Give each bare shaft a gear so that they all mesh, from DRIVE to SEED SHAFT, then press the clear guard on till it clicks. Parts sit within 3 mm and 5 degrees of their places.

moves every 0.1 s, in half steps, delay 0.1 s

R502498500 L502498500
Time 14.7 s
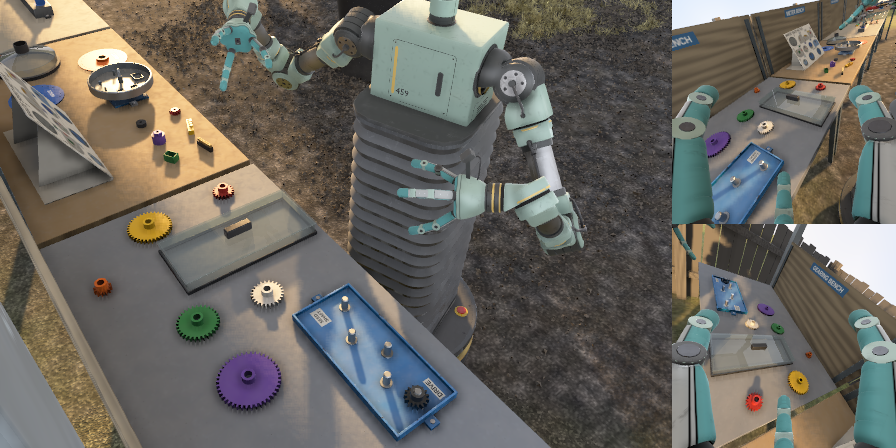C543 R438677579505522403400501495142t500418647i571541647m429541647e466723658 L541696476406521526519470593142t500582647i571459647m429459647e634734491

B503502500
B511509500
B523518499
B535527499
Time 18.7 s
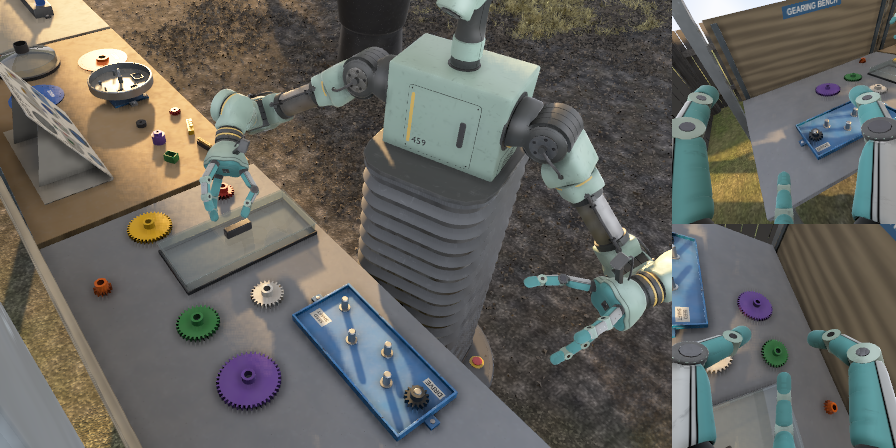C543 R442706474497549413400496501065t500452647i532519647m468519647e449717583 L593696395407522470464469588142t500582647i571459647m429459647e663733459

R473596443549514512500t500512500i495497500m505497500e456472406
R474590447548512514500t500512500e464478399
R474584449548512514500t500511497i484491494m516491494
R474580449548512514500t500503500i499499500m501499500e469470390
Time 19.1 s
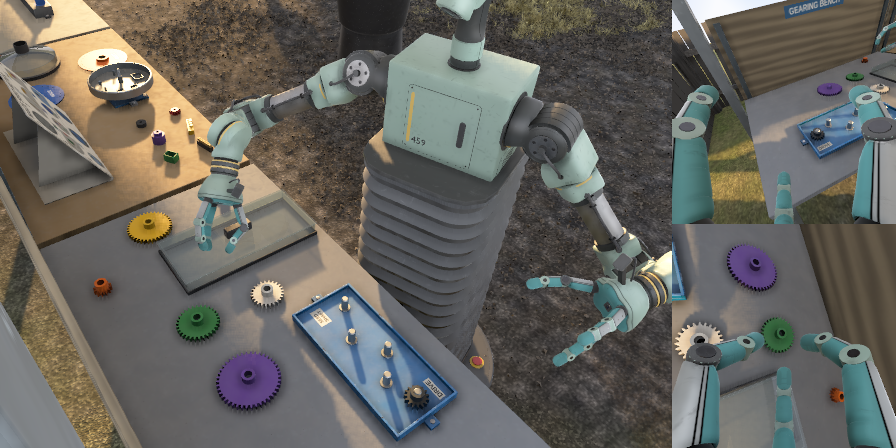C543 R436724464487571431401488506042t500469647i524514647m476514647e442712570 L594696394407522469464469588142t500582647i571459647m429459647e663733459

R474576447548514514500t500501500e469460388
R475570441546514514500i507504502m493504502e475454378
R476564435544512513500e482450374
R480552436537510512500e489452381
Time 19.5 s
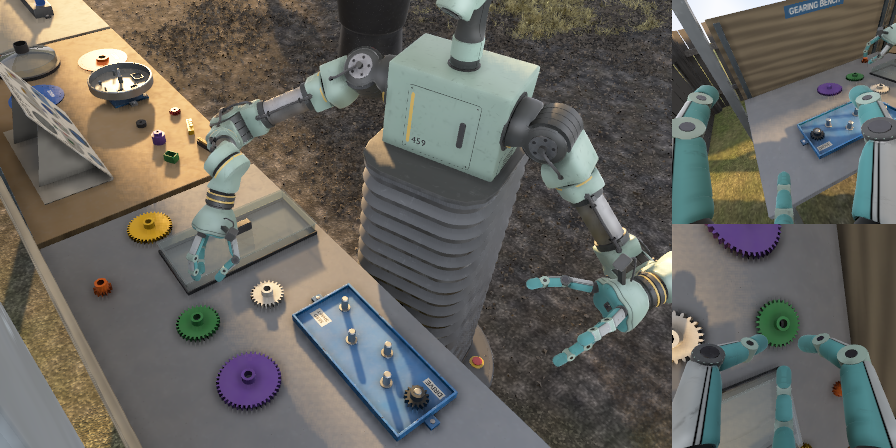C543 R432737455478585452403479509039t500471646i523513646m477513646e437707553 L594696394407522469464469588142t500582647i571459647m429459647e663733459

R485538443527508508500e496460398
R492522462517504507500
R497510481508502503500
R501502494 L501496504
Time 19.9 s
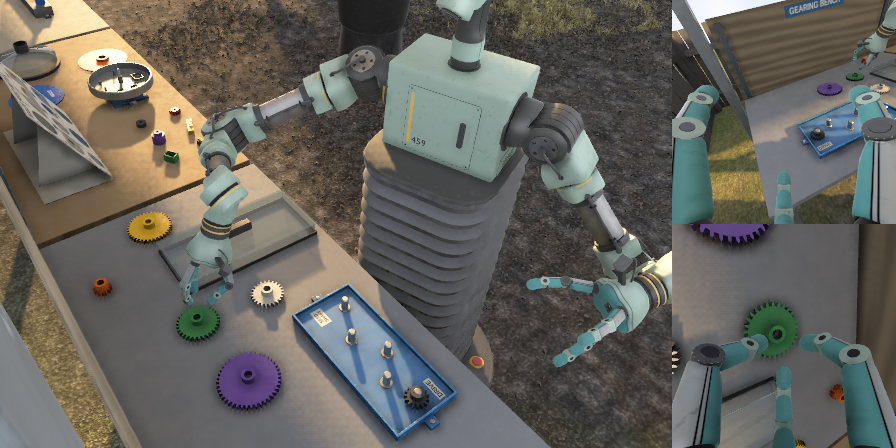C543 R429743447472590467404473509040t500472646i524514646m476514646e436700537 L594696394407522469464469588142t500582647i571459647m429459647e663733459

hold
hold
hold
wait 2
R501496504 L501494504
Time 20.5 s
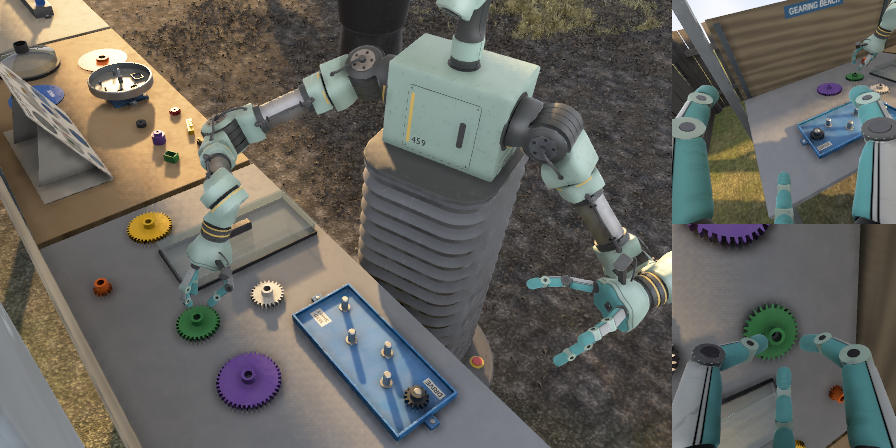C543 R429743446471590467404473509040t500472646i524514646m476514646e436700535 L594696394407522469464469588142t500582647i571459647m429459647e663733459

R501494504
hold
hold
hold
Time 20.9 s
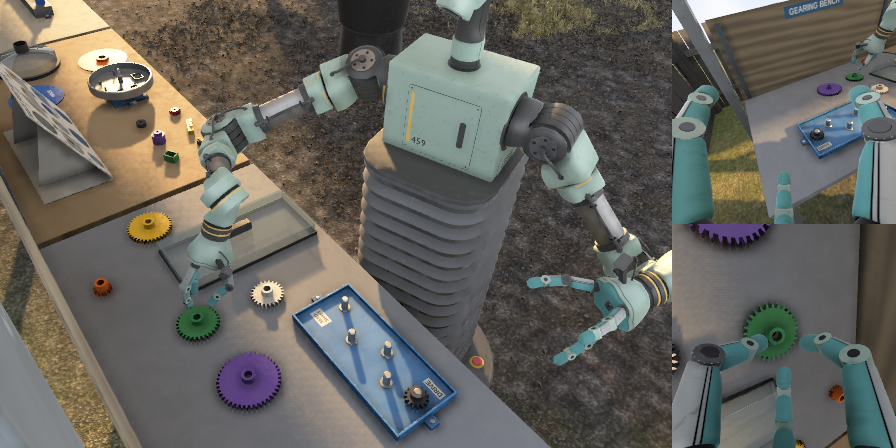C543 R429743446471590467404473509040t500472646i524514646m476514646e436700535 L594695394407521469464469588142t500582647i571459647m429459647e663733459

L500498502
hold
R498502500505500497500
R494512497512500490500e498480475
R491522491521500481500e499468455
R490528488530500475500e500452437
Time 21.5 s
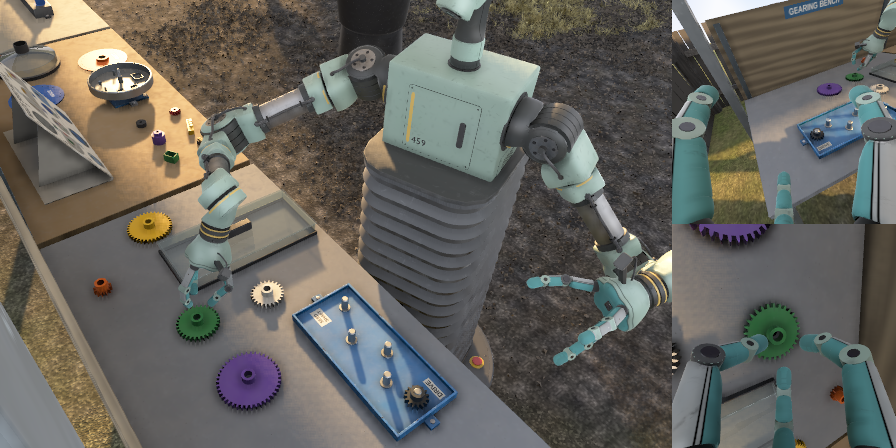C543 R429744446474592470403475508040t500472646i524514646m476514646e436699534 L594695394407522469464469588142t500582647i571459647m429459647e663733459

R488530486535500469500e505444422
R488530488538500466500
R488528488536500467500
R491530491531500473500
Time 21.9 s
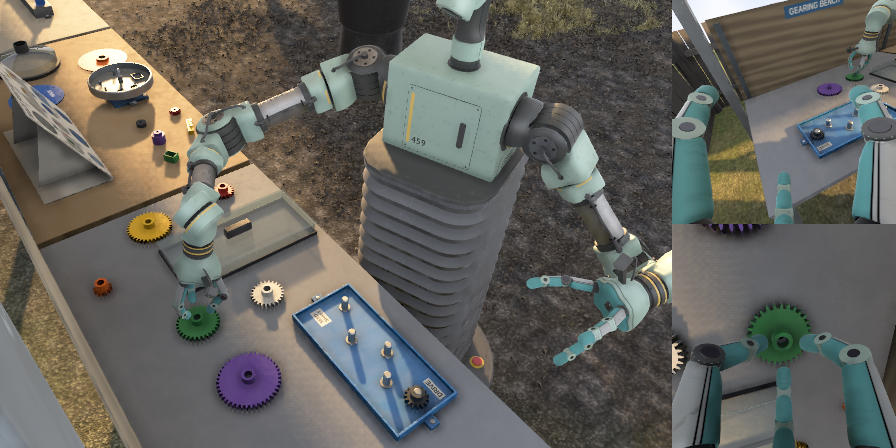C543 R428749445487598485401488505040t500472646i524514646m476514646e436691524 L594696394407522469464469588142t500582647i571459647m429459647e663733459

R495534495521500481500t500501500i498499500m502499500
R498538500t500507498i490494497m510494497
R498532502t500501499i498499499m502499499
Rt500508498i490494496m510494496
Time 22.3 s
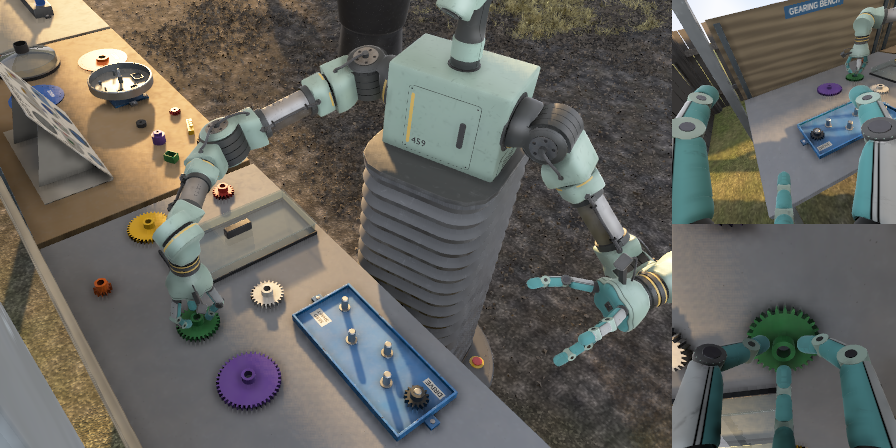C543 R427755443500600500400500504031t500475645i520511645m480511645e440690513 L594696394407522469464469588142t500582647i571459647m429459647e663733459

R500508502500500500500t500499502i503502502m497502502
Rt500503500i495497499m505497499
Rt500506497i490494495m510494495
Rt500513494i483490491m517490491
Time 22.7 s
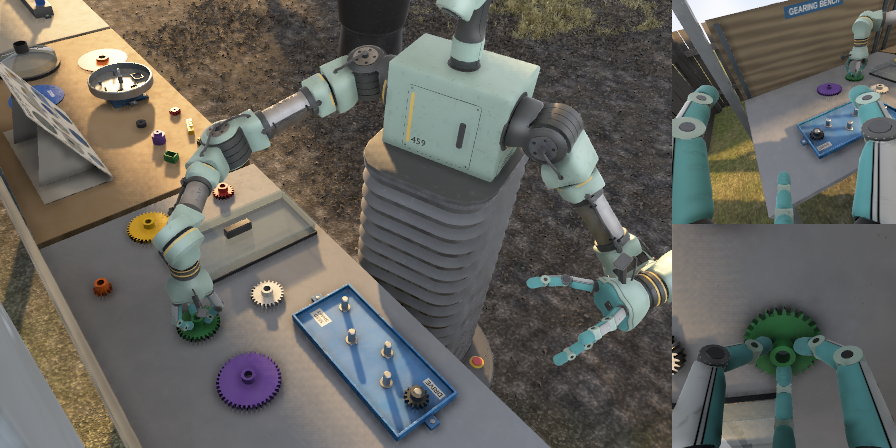C543 R427757443500600500400500504026t500477646i517510645m483510645e440691513 L594696394407522469464469588142t500582647i571459647m429459647e663733459

Rt500513495i484491492m516491492
hold
R502482502t500513495m516491492
R502458502t500513494i484492491m516490491
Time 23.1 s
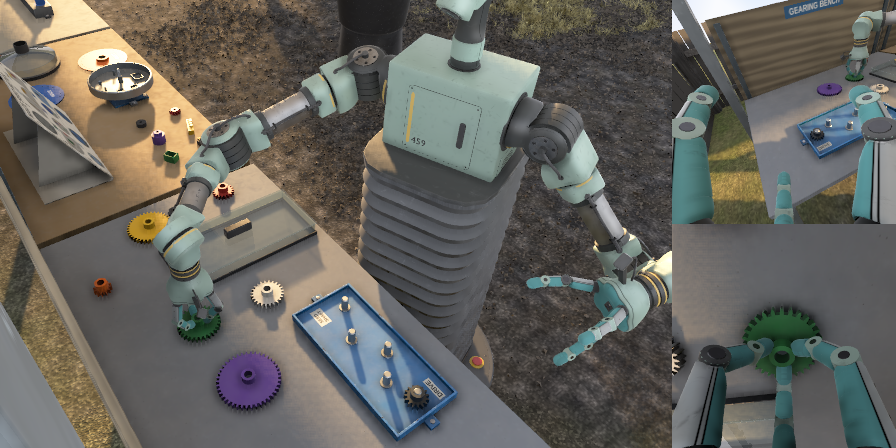C543 R427757443500600500400500504021t500479645i515508644m485509645e441691513 L594696394407521469464469588142t500582647i571459647m429459647e663733459

R512428500493500505500i483491491
R532402493484500512500t500514494i483491490m517489490
R559396487472500520500t500515493i482490489m518489489
R584408479464500525500i481490488m519488488e481494542
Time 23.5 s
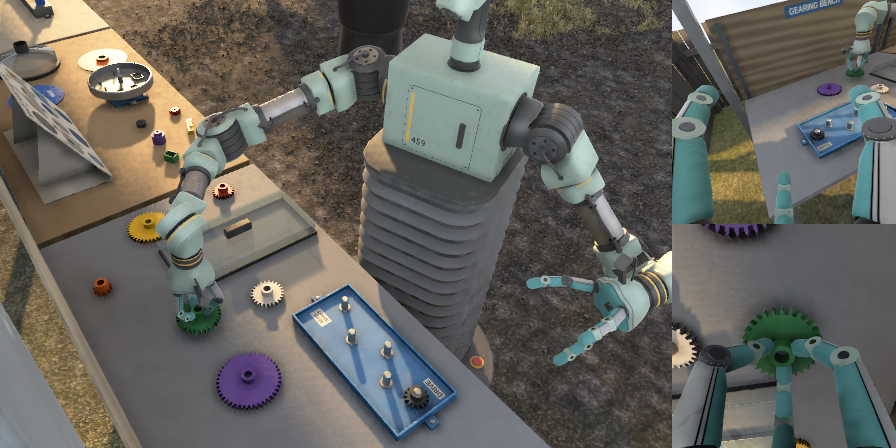C543 R429748442497600496400497504021t500479645i515508644m485509645e438687515 L594696394407522469464469588142t500582647i571459647m429459647e663733459

R606430472455500527500e489506529
R621448465451500525500i481490489e496504514
R634462461457500517500i482490489e504496488
R643472456465498506500e514490462
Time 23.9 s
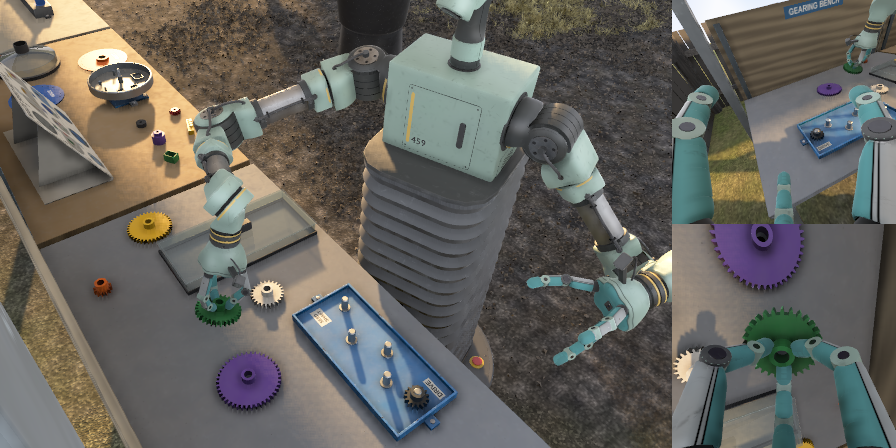C543 R442737438484596477401485506021t500479645i515508644m485509645e436686520 L594696394407521469464469588142t500582647i571459647m429459647e663733459

R647482453476498496500e527490435
R650490451485498490500e535488421
R648494451492498487500e543486412
R650496451494496487500e551490407
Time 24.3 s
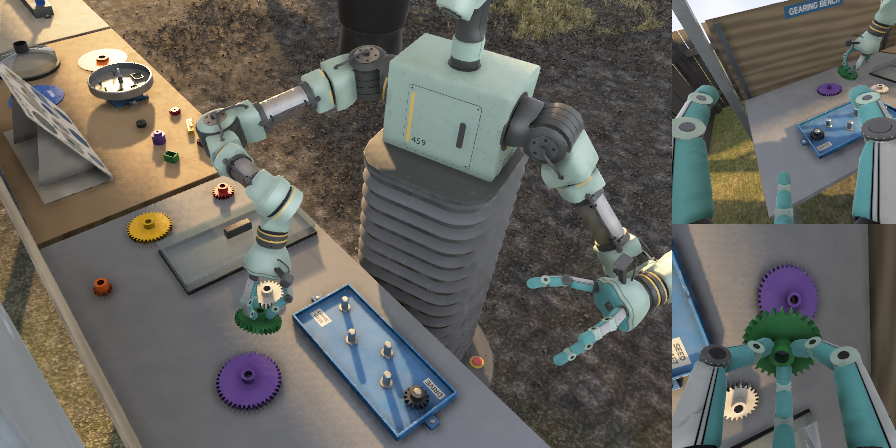C543 R467734429483591461401485508021t500479645i515508644m485509645e438684513 L594696394407522469464469588142t500582647i571459647m429459647e663733459

R648496451496496485500e558486406
R647496453501496484500e569488402
R643496452511498484500e584490394
R641500452525498484500
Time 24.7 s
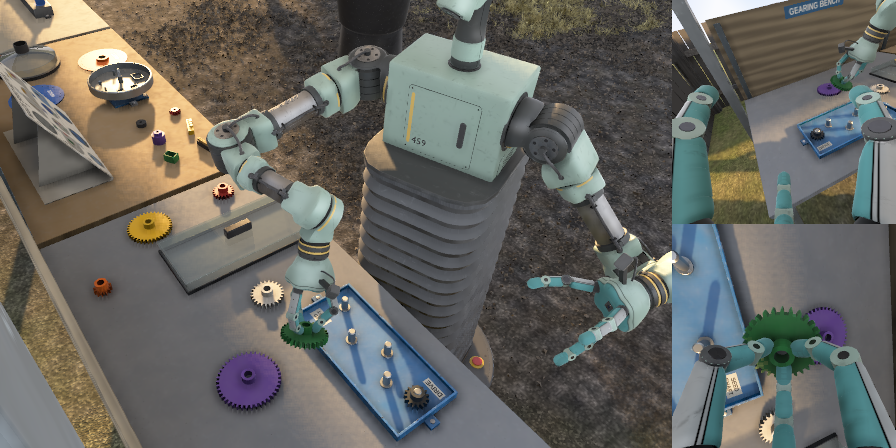C543 R490734421491591460400493506021t500479645i515508644m485509645e447682499 L594696394407521469464469588142t500582647i571459647m429459647e663733459

R636504451539498486500
R629510452547498487500
R627516454550500490500
R627524456550500494500
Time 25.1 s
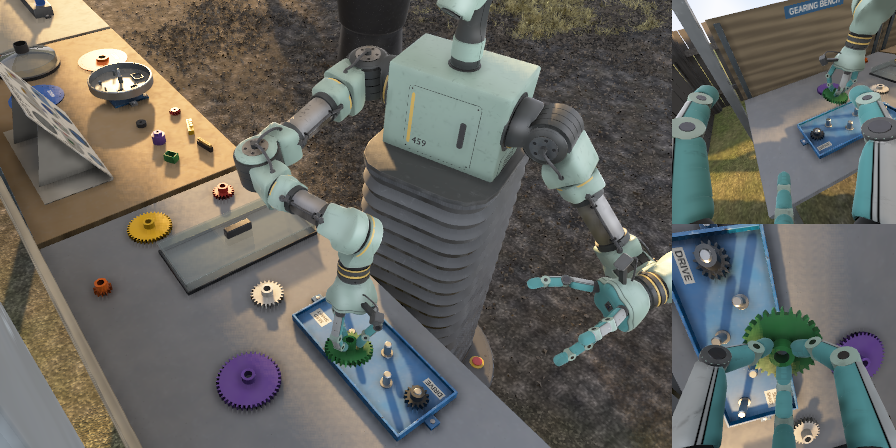C543 R511735413498598478400499505021t500479645i515508644m485509645e463680481 L594696394407522469464469588142t500582647i571459647m429459647e663733459

R609534463539500496500
R577546476524500500500
R540544488
R514532498
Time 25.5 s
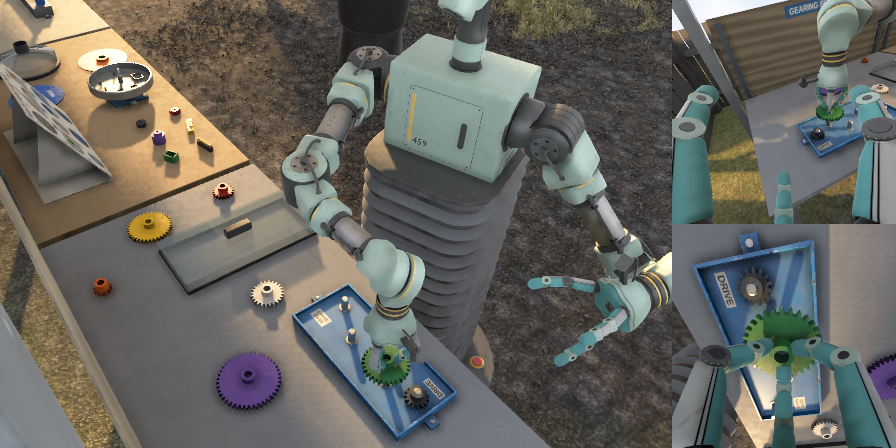C543 R527742407500600500400500505021t500479645i515508644m485509645e486678467 L595696394407521469464469588142t500582647i571459647m429459647e663733459

Rt500516492i482490490m518487488 L495496505498500500500
L497496504
hold
hold
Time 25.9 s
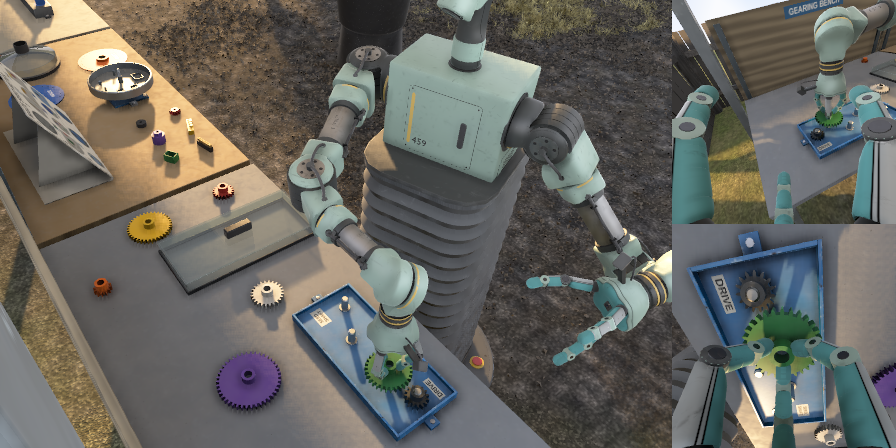C543 R528745407500600500400500505021t500479645i515508644m484508645e490680467 L594696394407521469464470588142t500582647i571459647m429459647e663733459

hold
R499500504500502498500
R497504504
R495506503501504496500
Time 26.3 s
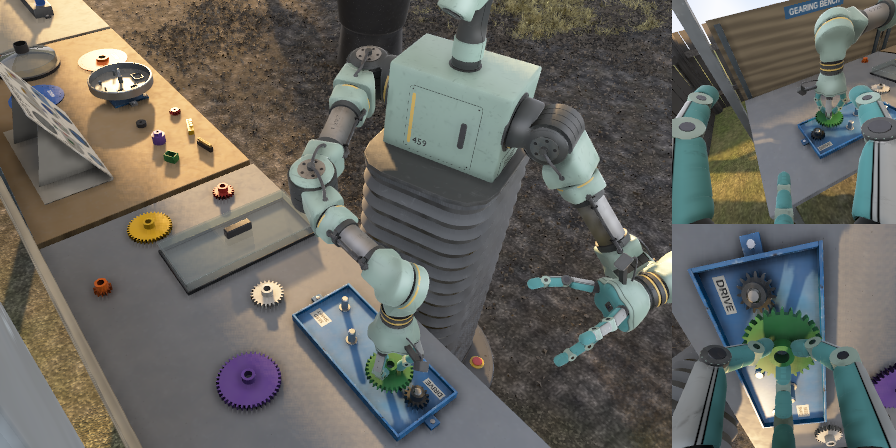C543 R528745407500600500400500505021t500479645i515508644m484508645e490680466 L594696394407521469464470588142t500582647i571459647m429459647e663733459

R497508504501506496500
R497508504
R499510504
R499510504
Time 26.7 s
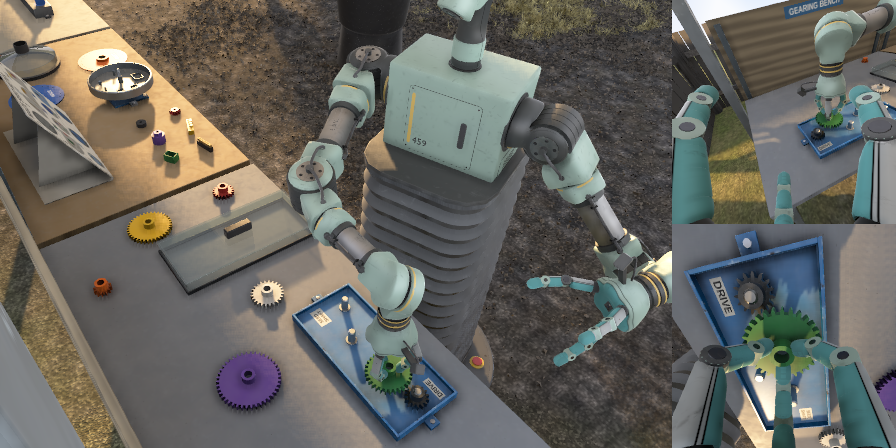C543 R528747407502600500400502508021t500479645i515508644m484508645e490682467 L594696394407521469464470588142t500582647i571459647m429459647e663733459

R499512504
R499512504
R499512504
R499512504e511516498
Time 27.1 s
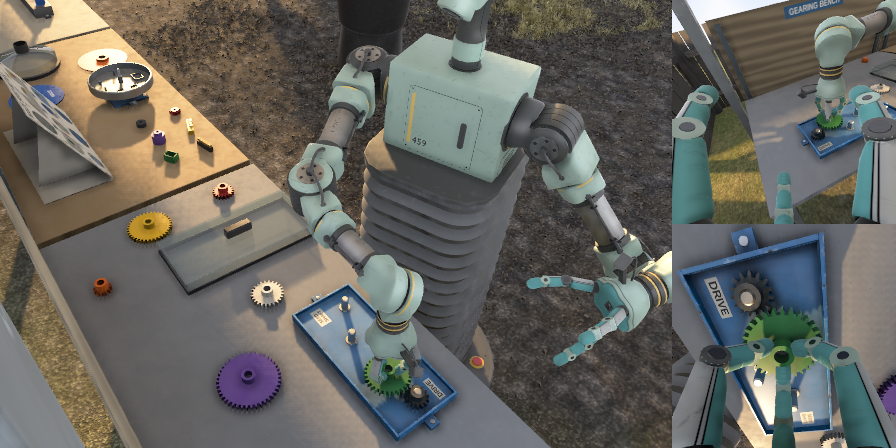C543 R528749407502600500400502508021t500479645i515508644m484508645e490683467 L594696394407521469464470588142t500582647i571459647m429459647e663733459

R499512504e511516498
R499512504e510518500
R499510504
R501510504
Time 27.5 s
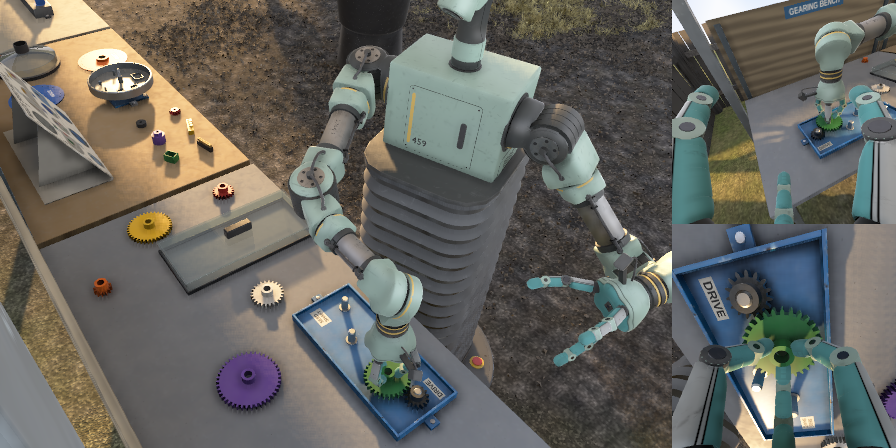C543 R528751407502600501400502508021t500479645i515508644m484508645e490685467 L594696394407521469464470588142t500582647i571459647m429459647e663733459

R500510502
R500512502
R500512502
hold
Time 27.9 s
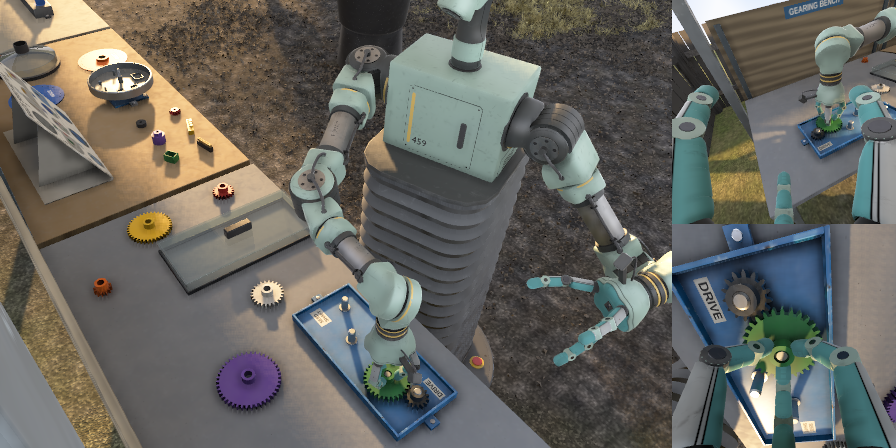C543 R528754407502600500400502508021t500479645i515508644m484508645e491687468 L594696394407521469464470588142t500582647i571459647m429459647e663733459

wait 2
Rt500512495i487492493m515491492
R499498504t500504499i495497498m505497498
Rt500499500i501500500m499500500
Rt500498500i502501500m498501500
R499496504t500497500i502502500m497501500
R499490504t500497500i502501500m498501500
R499468504i502501500m498501500
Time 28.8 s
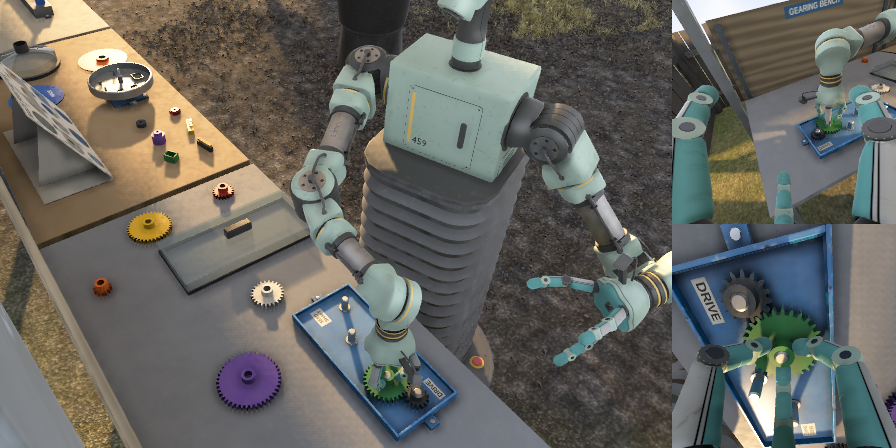C543 R528754407502600500400502508026t500477646i517509645m482510645e491688468 L594696394407521469464470588142t500582647i571459647m429459647e663733459

R497444508496500501500t500499500i504502500m497502500
R486430526486502502500t500499500i505503501m496503501
R472428546475506502500i505503501
R454436570467508503500t500498501
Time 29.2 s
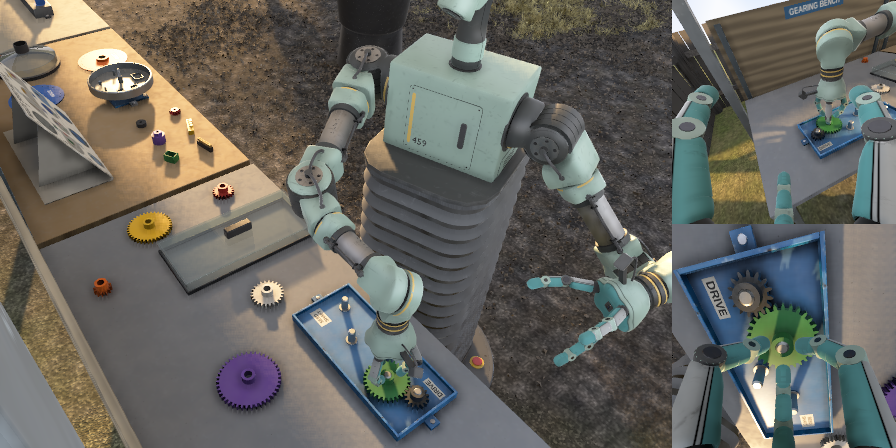C543 R528748408502600498400502508033t500474646i520512645m479511645e488684468 L594696394407521469464470588142t500582647i571459647m429459647e663733459

R443446588459510502500i502501501m498501501e366506576
R434458605453510503500m499501501
R426470618451512502500e363506606
R423478627459514504500e371494611
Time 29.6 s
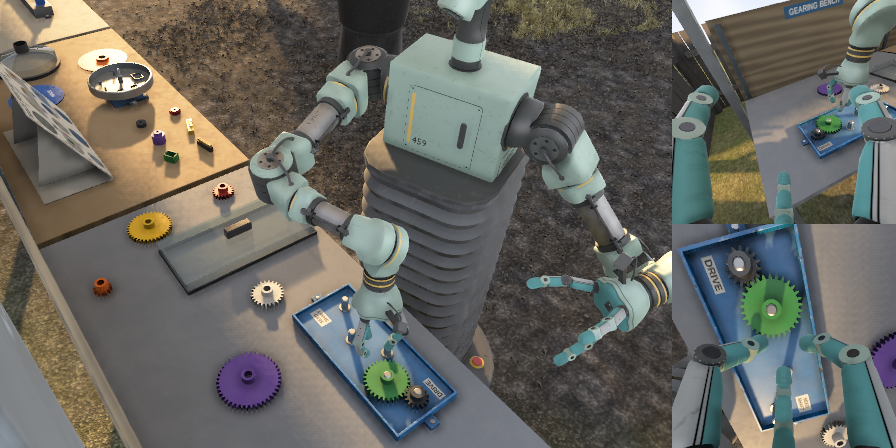C543 R520740418499598479401502513039t500472647i524514646m476513647e468683478 L594696394407521469464470588142t500582647i571459647m429459647e663733459

R418486633473516502500e391492608
R418492635489516502500
R416498634500518502500
R414500634510520502500
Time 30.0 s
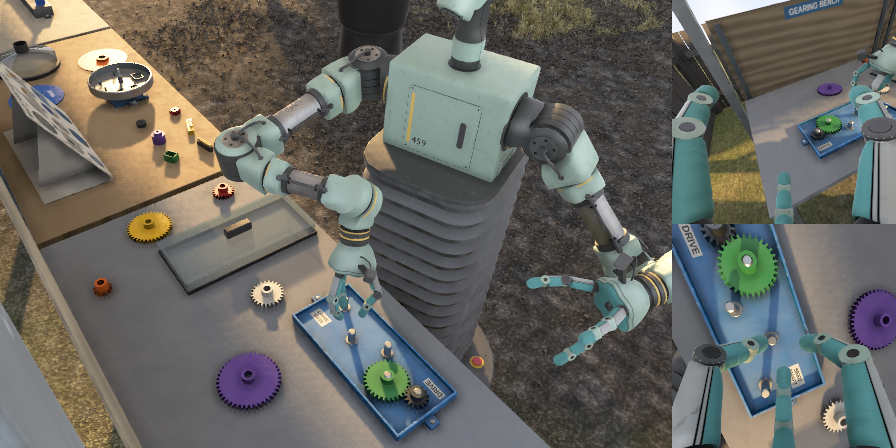C543 R509737435496592461402504519039t500472647i524514646m476514647e449683496 L594696394407521469464470588142t500582647i571459647m429459647e663733459

R412500632516520499500
R412500630525522496500
R410500629534522493500
R410500629538522492500
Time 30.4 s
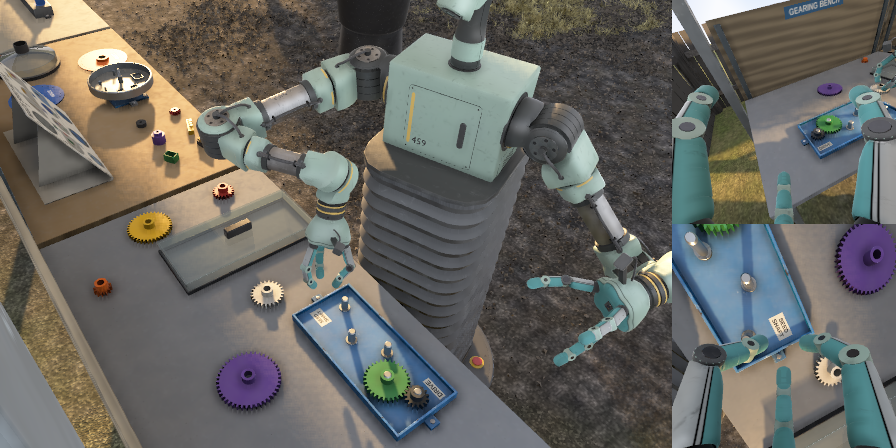C543 R494737458492594467405502530039t500472647i524514646m476514647e438681512 L594696394407521469464470588142t500582647i571459647m429459647e663733459

R411498627538522490500
R411500627534522487500
R410500629529522486500
R410500631524522488500
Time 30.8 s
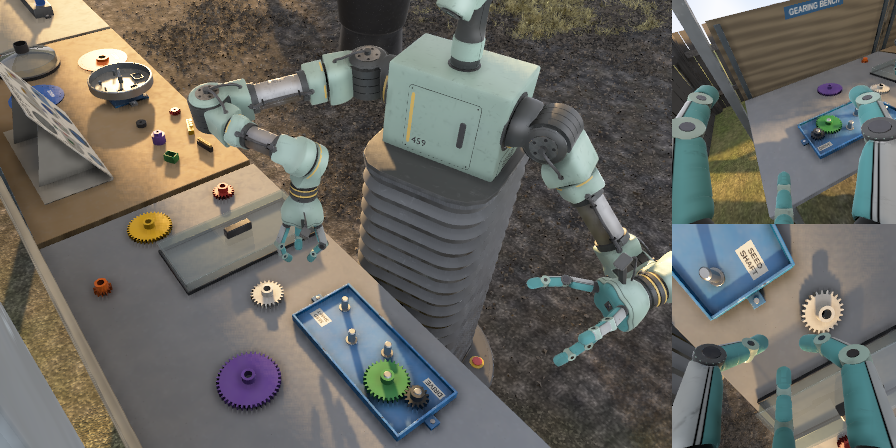C543 R480738478494599487409500542039t500472647i524514646m476514647e431677532 L594696394407521469464470588142t500582647i571459647m429459647e663733459

R412500632518522491500
R412500632511522494500
R412500632507520497500
R412500632502520498500
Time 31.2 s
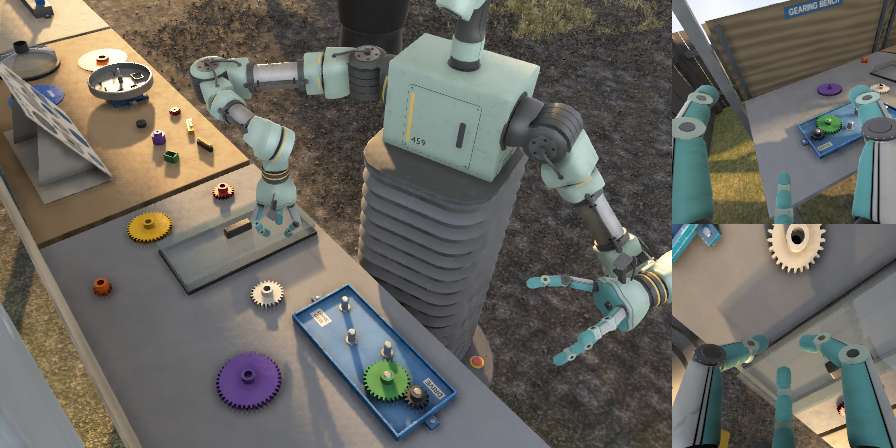C543 R466738498499600498415500552039t500472647i524514646m476514647e428674558 L594695394407521469464470588142t500582647i571459647m429459647e663733459

R412500632502520502500
R414500632501520508500
R414502630499518518500
R416506630499516528500
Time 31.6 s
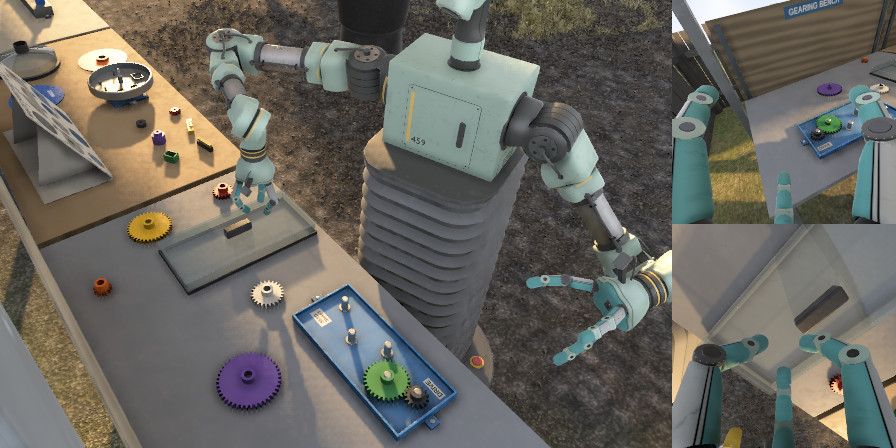C543 R452738518499600499421500561039t500472647i524514646m476514647e434670586 L594695394407521469464470588142t500582647i571459647m429459647e663733459

R418510631500516538500
R418514629501514543500
R421520627502514539500
R427522616501512531500
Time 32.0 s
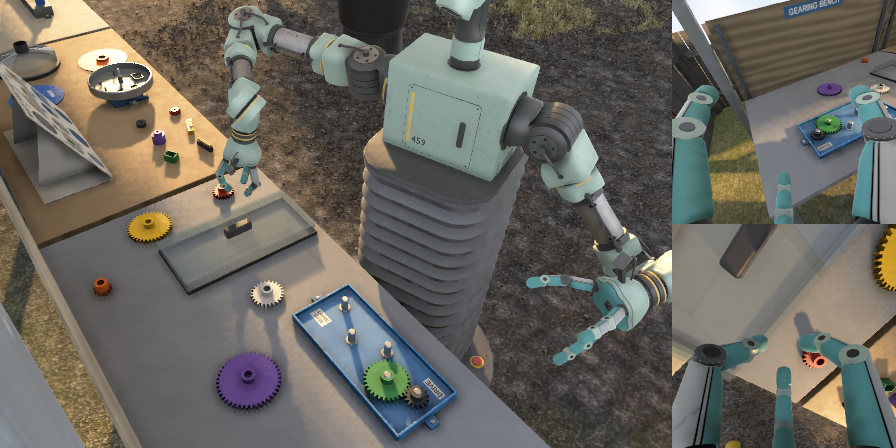C543 R440740536485599499427490567039t500472647i524514646m476514647e446665607 L594695394407521469464470588142t500582647i571459647m429459647e663733459

R438520595501508520500
R457514568500506512500
R475508541
hold
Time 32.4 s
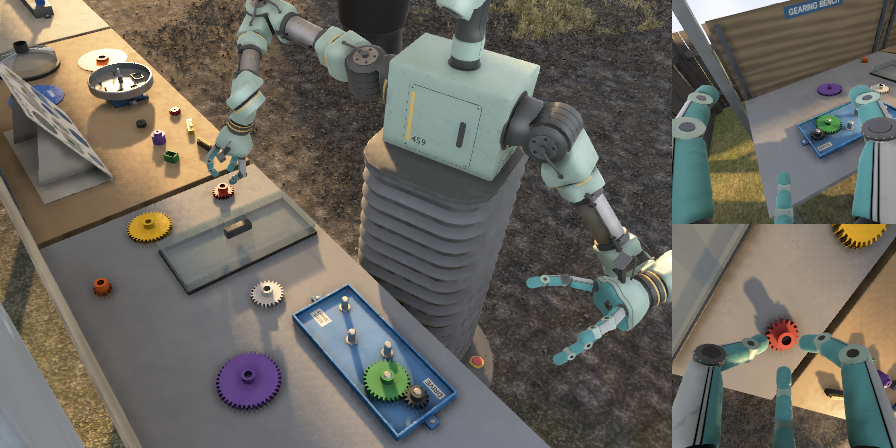C543 R429743553470595501433478571039t500472647i524514646m476514647e456660617 L594695394407521469464470588142t500582647i571459647m429459647e663733459

hold
hold
hold
R498506502499500494500
R494514501499500484500
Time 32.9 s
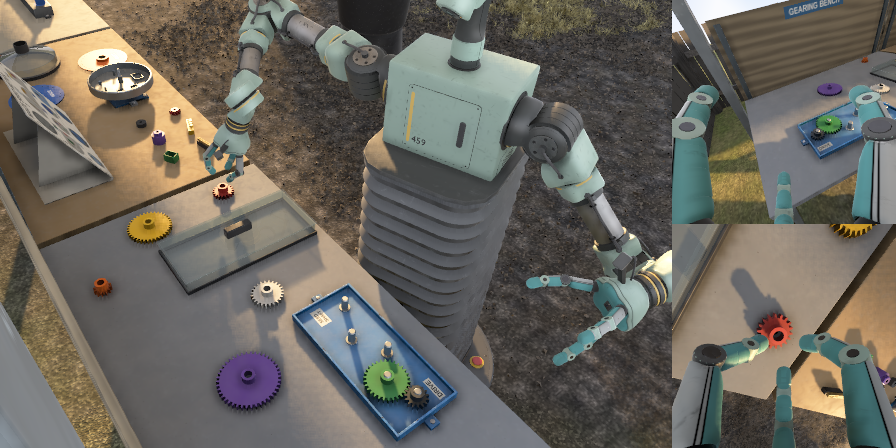C543 R427744557468595502435477572039t500472647i524514646m476514647e457659619 L594695394407521469464470588142t500582647i571459647m429459647e663733459

R490524500498500473500
R488528500498500465500
R486530500498500461500
R488530500498500461500
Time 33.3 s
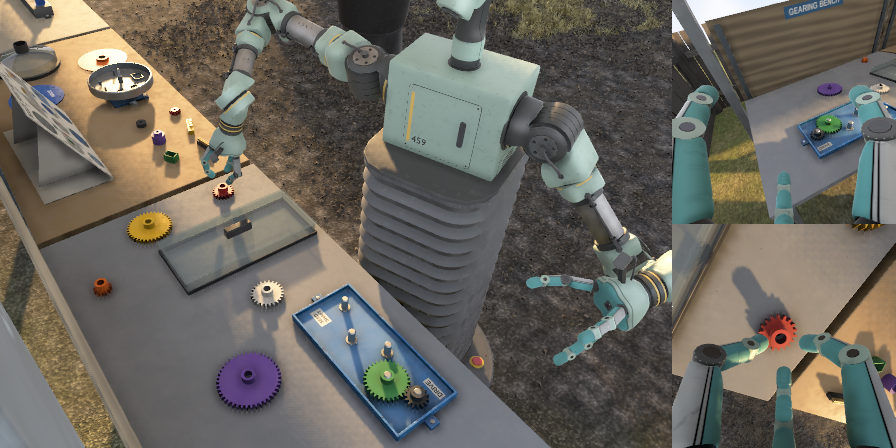C543 R426747557479598501433484572039t500472647i524514646m476514647e455660617 L594695394407521469464470588142t500582647i571459647m429459647e663733459

R490530500497500469500
R494532501498500477500t500503500i498499500m502499500
R498534502t500505499i494497498m507496498
R500532502t500502500i498499500m502499500
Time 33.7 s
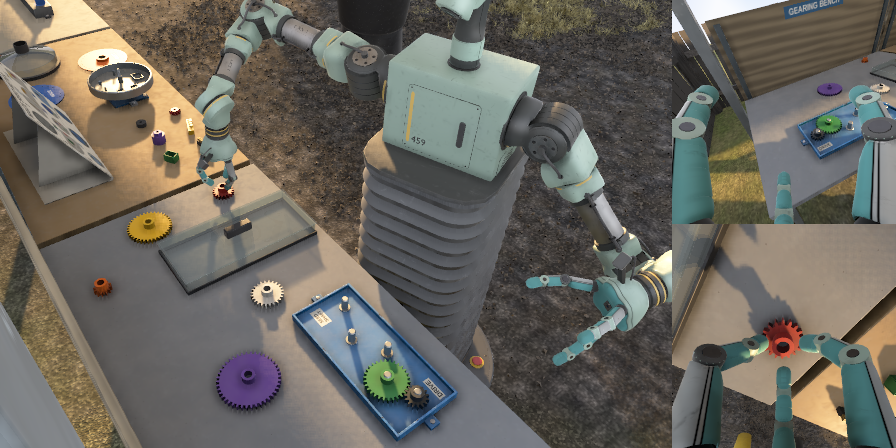C543 R424753557497600500431498572039t500473647i524514646m476513647e452661614 L594695394407521469464470588142t500582647i571459647m429459647e663733459

Rt500507498i491495497m509495497
R502510502t500499501i501501501m498501501
Ri502501501e500510502
Rt500498501i500500502m498501501
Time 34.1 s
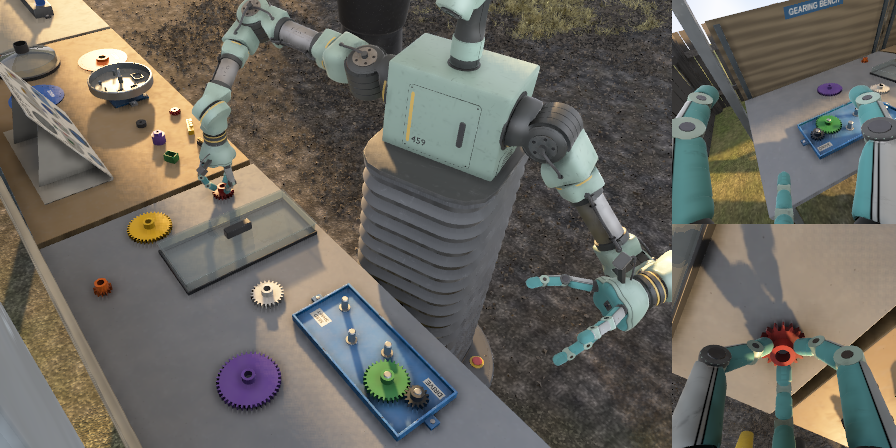C543 R424757557500600500431500572026t500478646i518510645m482510645e450662612 L594695394407521469464470588142t500582647i571459647m429459647e663733459

Ri497498501
hold
Ri495497500
Ri495497500
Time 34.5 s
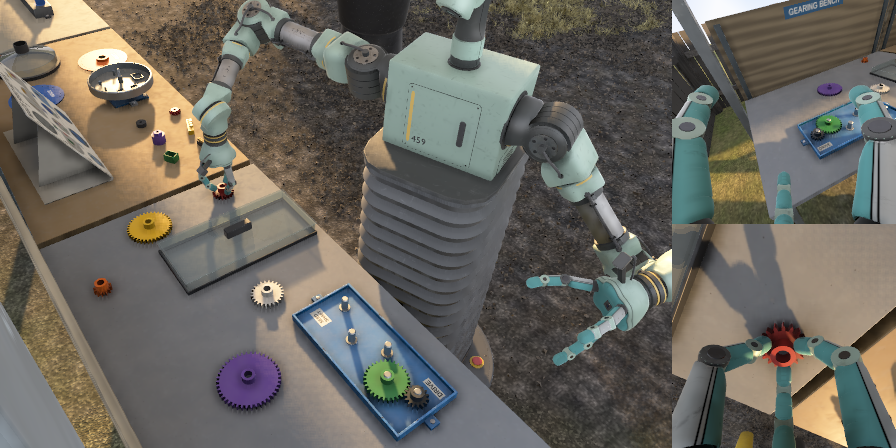C543 R424757557500600500431500572029t500476647i518510647m480511647e450664612 L594695394407521469464470588142t500582647i571459647m429459647e663733459

Ri495497500
Ri495497500
Ri495497499
Ri494497499
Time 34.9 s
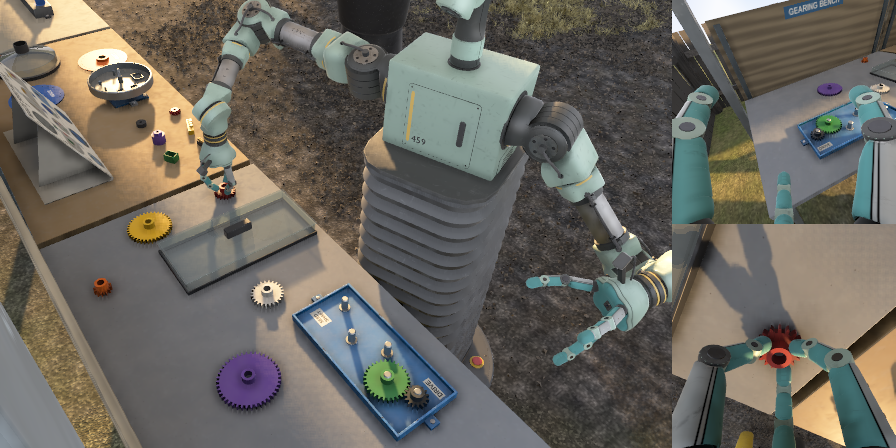C543 R424757557500600500431500572025t500476647i513507647m480511647e450664612 L594695394407521469464470588142t500582647i571459647m429459647e663733459

Rt500506498i493496496m507496497
Rt500511496i490494493m512494495
Rt500513495i489493492m514492493
R502494500t500513494i488492491m515491492
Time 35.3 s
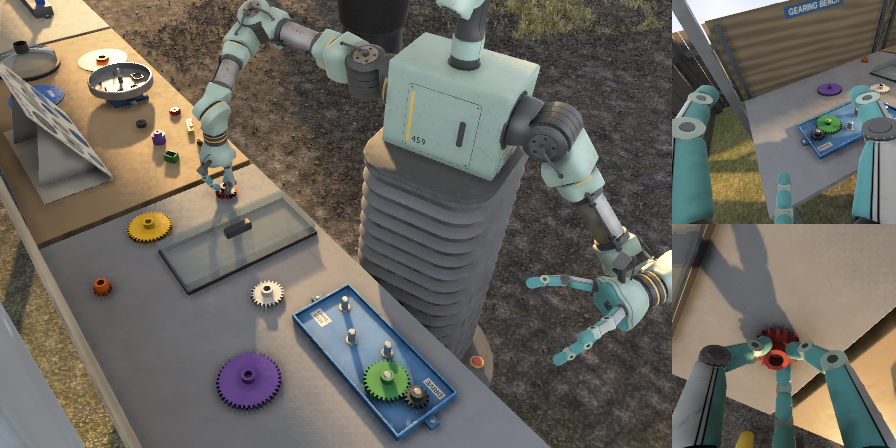C543 R424757557500600500431500572020t500477647i508505646m482511646e450664612 L594695394407521469464470588142t500582647i571459647m429459647e663733459

R502474500t500513494i488493492m515488492
R504448499i487493492
R517418484499498508500t500513494m515487491
R534400467499498516500
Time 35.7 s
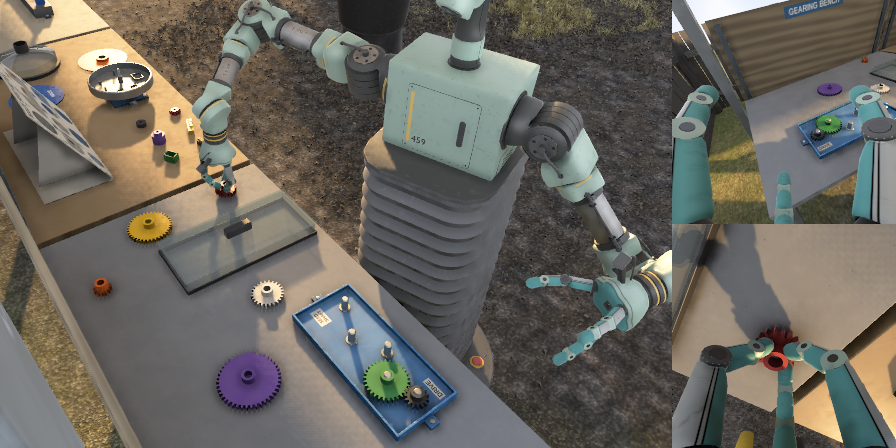C543 R424755557500600500431500572017t500479646i507504644m483512646e451663613 L594695394407521469464470588142t500582647i571459647m429459647e663733459

R557404438499496520500t500514494m516486490
R575420415499496518500t500516492i485492490m518485488
R588444397499494508500t500518491i483491488m520483486
R593460389499494496500
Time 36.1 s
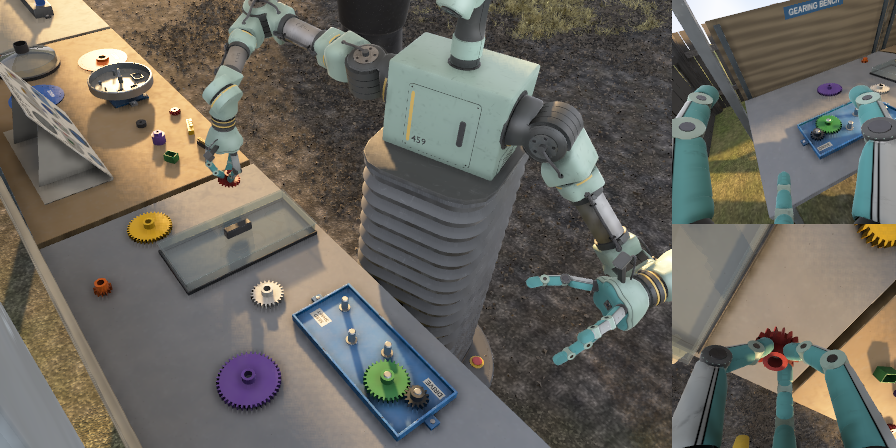C543 R430740549491600499430494571017t500479646i507504644m483511646e453661614 L594695394407521469464470588142t500582647i571459647m429459647e663733459

R593476385500494488500i483492489
R593484385501494482500m520483486
R596492384503494484500
R598494384502494488500i485493490m520482486
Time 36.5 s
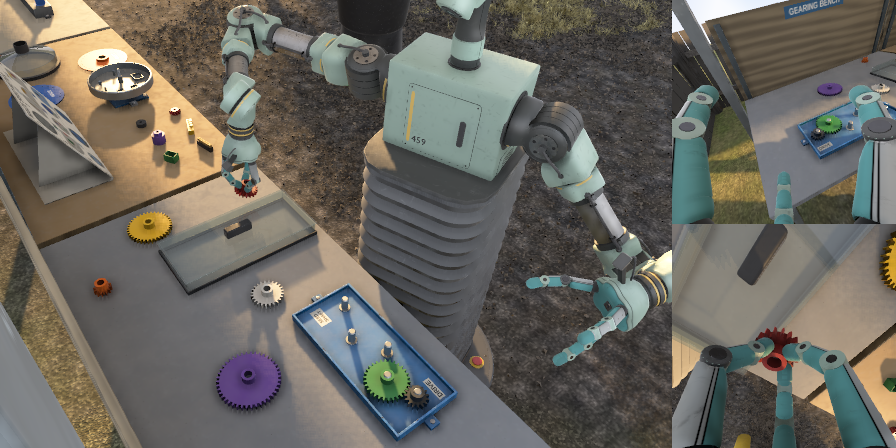C543 R444736531494600499428497569016t500479646i506503644m483511645e442665601 L594695394407521469464470588142t500582647i571459647m429459647e663733459

R600496382501492494500
R600498382501492496500e447540325
R600498382498492498500
R598498384498492500500
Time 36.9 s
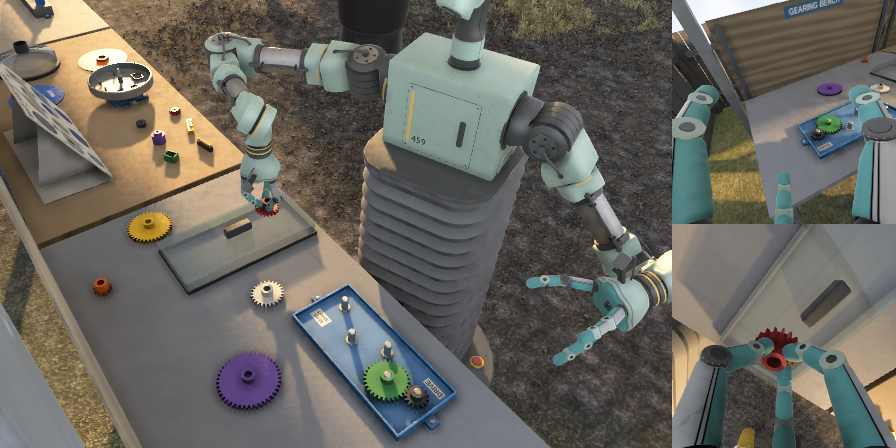C543 R459735513499600500425500566016t500479646i506503644m482511645e432673577 L594695394407521469464470588142t500582647i571459647m429459647e663733459

R598496384498492500500
R597496386496492501500t500519491i486494491m520481485
R598496384491492503500
R599498386485492506500
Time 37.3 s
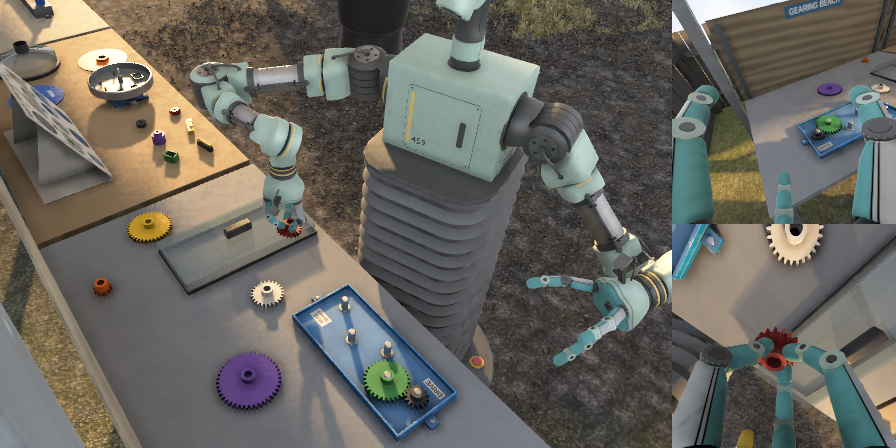C543 R474735495500600499422500563016t500479646i506503644m482511645e429678548 L594695394407521469464470588142t500582647i571459647m429459647e663733459

R599498386477492506500t500514494i493498497m513484491
R599498388468492507500
R599498388463494506500i494498497m514484490
R599498390461492504500
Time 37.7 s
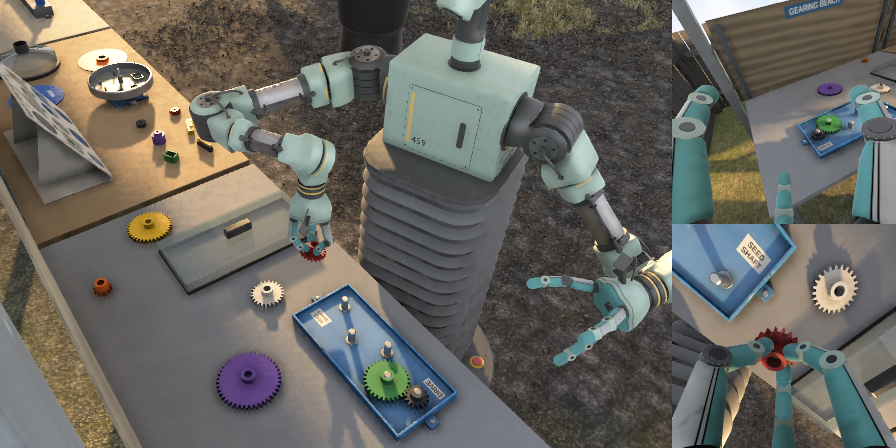C543 R489735476496599490420503559017t500478646i506504645m481510646e434681522 L594696394407521469464470588142t500582647i571459647m429459647e663733459

R597498388463492502500t500516492i491496495m517483488
R597498388470492499500t499518491i489495493m519481486e566508393
R595500386489494494500t499516492i491496495m517482487e579498389
R594502383511494494500t499515493i493498497m516483489e589492385
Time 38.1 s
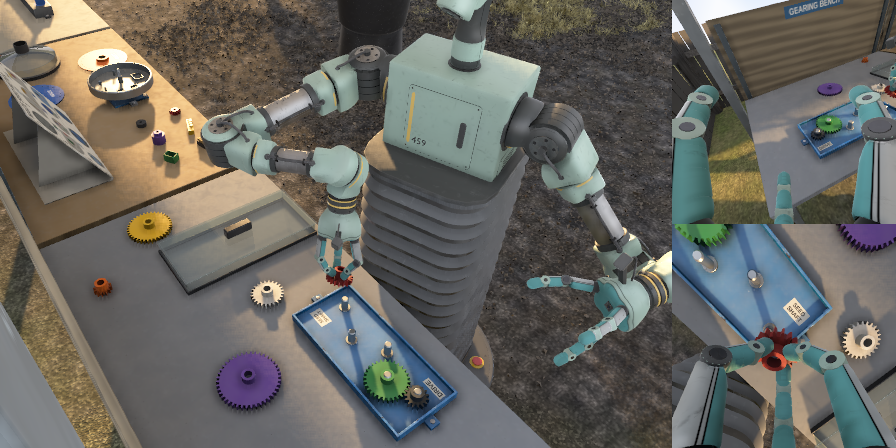C543 R504735458495596471417512555017t500479646i506504644m481510646e443684504 L594696394407521469464470588142t500582647i571459647m429459647e663733459

R592504383532494493500t499517492i491496496m518482487
R591508385541494495500t499516493i493497497m517483488
R591514391543496495500t499517492i491496495m519482487
R585522398541496498500t499519490i489495493m521480484
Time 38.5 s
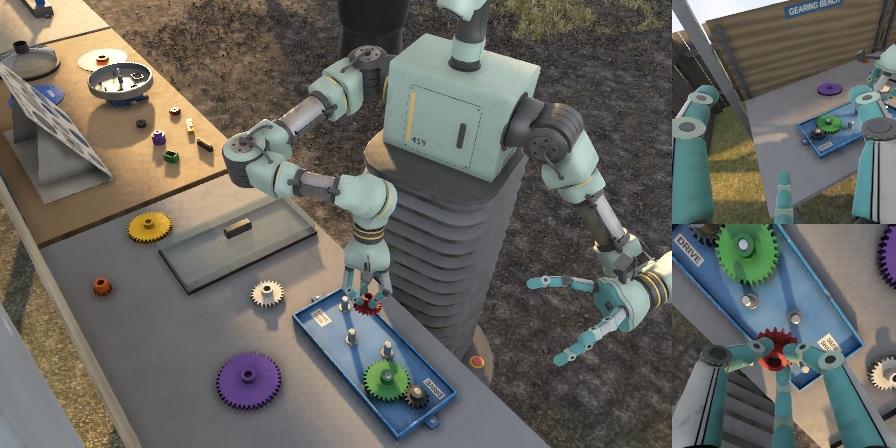C543 R518737439499598481416509553017t500479646i506504645m481510646e458682485 L594696394407521469464470588142t500582647i571459647m429459647e663733459

R563536425529498499500t499520489i488494492m522480483
R538544453t499520490m521480484
R515538482t499519490i489495493
hold
